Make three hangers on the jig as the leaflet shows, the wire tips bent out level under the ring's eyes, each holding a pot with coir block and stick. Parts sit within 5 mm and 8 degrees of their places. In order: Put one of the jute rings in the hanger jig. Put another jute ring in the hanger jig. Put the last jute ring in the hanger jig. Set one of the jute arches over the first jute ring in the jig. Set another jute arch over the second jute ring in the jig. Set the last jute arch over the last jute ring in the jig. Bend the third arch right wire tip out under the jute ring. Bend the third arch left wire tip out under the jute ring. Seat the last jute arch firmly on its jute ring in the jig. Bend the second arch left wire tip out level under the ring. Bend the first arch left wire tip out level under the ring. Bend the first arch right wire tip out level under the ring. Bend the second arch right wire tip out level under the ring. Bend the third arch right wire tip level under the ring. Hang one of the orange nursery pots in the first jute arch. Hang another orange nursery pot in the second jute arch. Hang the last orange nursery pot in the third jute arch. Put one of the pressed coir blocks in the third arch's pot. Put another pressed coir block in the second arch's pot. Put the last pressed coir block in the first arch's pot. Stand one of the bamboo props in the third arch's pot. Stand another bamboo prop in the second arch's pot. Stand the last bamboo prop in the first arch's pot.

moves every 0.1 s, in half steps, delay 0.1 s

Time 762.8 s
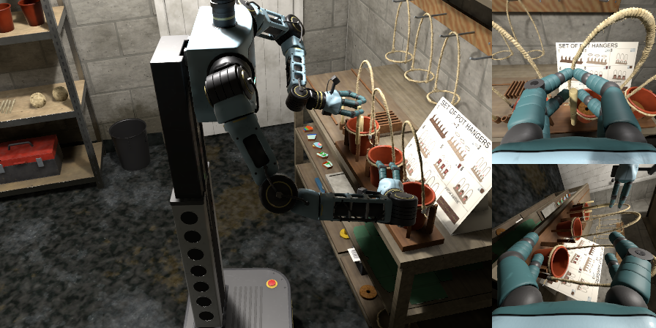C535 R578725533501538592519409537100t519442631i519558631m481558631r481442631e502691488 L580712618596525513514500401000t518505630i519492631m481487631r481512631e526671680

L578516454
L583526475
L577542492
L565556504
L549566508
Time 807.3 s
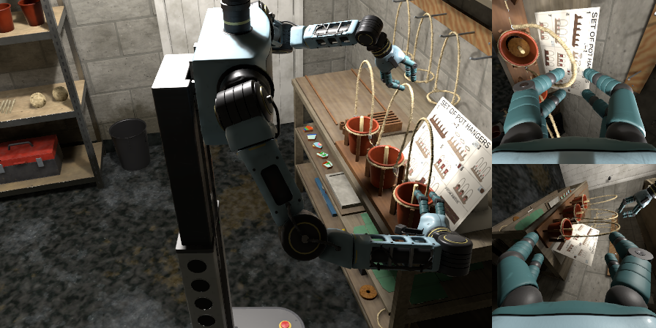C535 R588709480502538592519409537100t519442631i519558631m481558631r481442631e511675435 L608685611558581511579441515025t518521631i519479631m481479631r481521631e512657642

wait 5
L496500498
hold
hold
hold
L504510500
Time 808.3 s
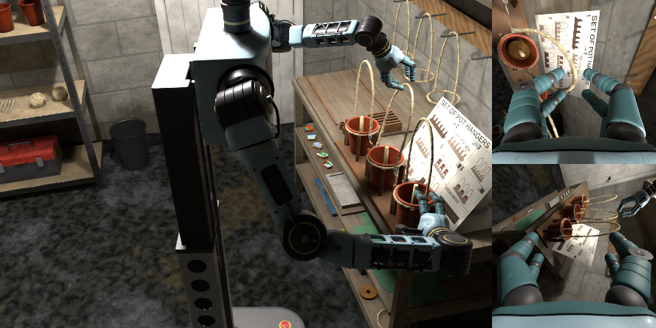C535 R588709480502538592519409537100t519442631i519558631m481558631r481442631e511675435 L608686612558581511579441515025t518521631i519479631m481479631r481521631e511656643

L512520500500498500500
L514526501
L514526501
L512522500
L507518500
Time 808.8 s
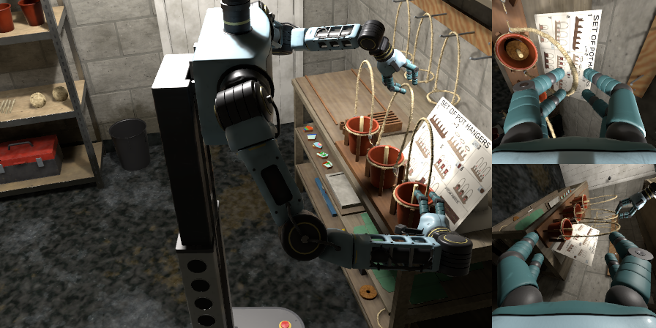C535 R588709480502538592519409537100t519442631i519558631m481558631r481442631e511675435 L611690612558581512579441516025t518521631i519479631m481479631r481521631e512659641

L504510500500500500500
hold
hold
Lt500495500i500505500m500505500r500495500
hold
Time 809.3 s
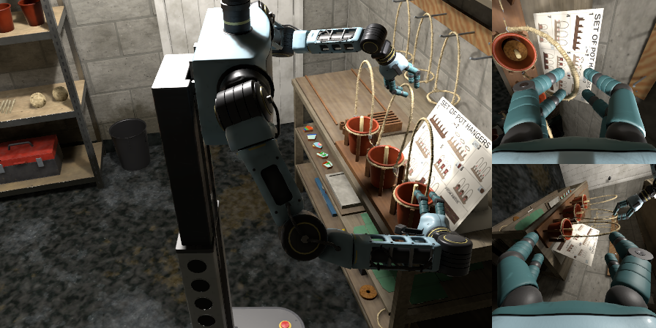C535 R588709480502538592519409537100t519442631i519558631m481558631r481442631e511675435 L612692612558581512579441516025t518521631i519479631m481479631r481521631e513659641

Lt500495500i500505500m500505500r500495500
Lt500498499i500503499m500504499r500496499
Lt500494498i500508497m500509497r500491497
Lt500499500i500501500m500501500r500499500
L496498500t500501501
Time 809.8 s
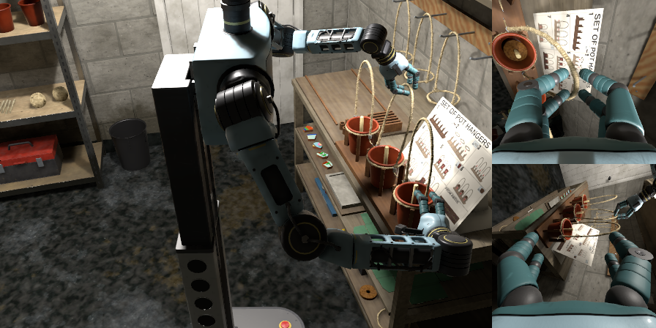C535 R588709480502538592519409537100t519442631i519558631m481558631r481442631e511675435 L612692612558581512579441516009t518513630i519487630m481488630r481512630e513659641

L488498500m500497501
L480496498
L474496495
L471494494
L474496495
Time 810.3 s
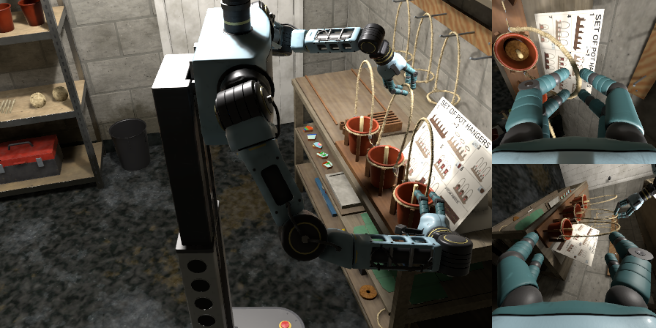C535 R588709480502538592519409537100t519442631i519558631m481558631r481442631e511675435 L609691612558581512579441516013t518515631i519486631m481486631r481514631e511658642

L474496495
L476498495
L476498495
L477498497
L479498496
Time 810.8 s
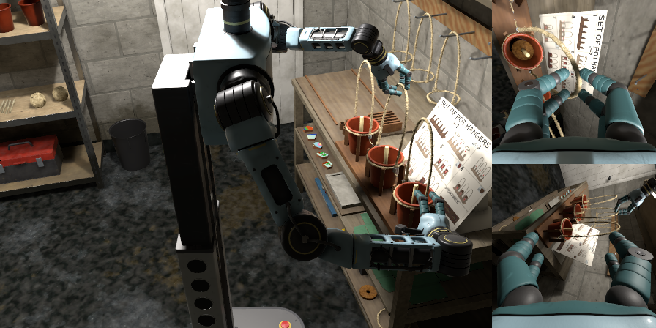C535 R588709480502538592519409537100t519442631i519558631m481558631r481442631e511675435 L605691611558581512579441516013t518515631i519486631m481485631r481514631e508656644

L482498497
L485498497
L487500498
L487500498e495504499
L486500496
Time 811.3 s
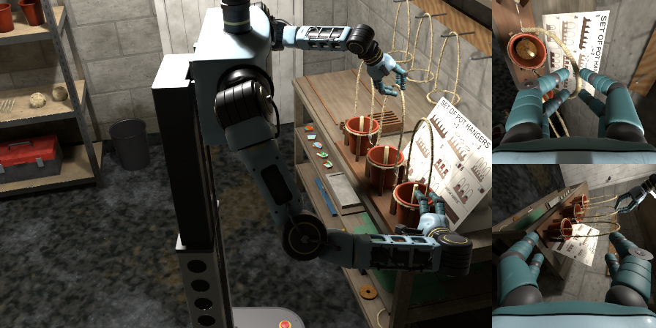C535 R588709480502538592519409537100t519442631i519558631m481558631r481442631e511675435 L602691610558581512579441516013t518515631i519486631m481485631r481514631e506655645

L486498496
hold
hold
hold
hold
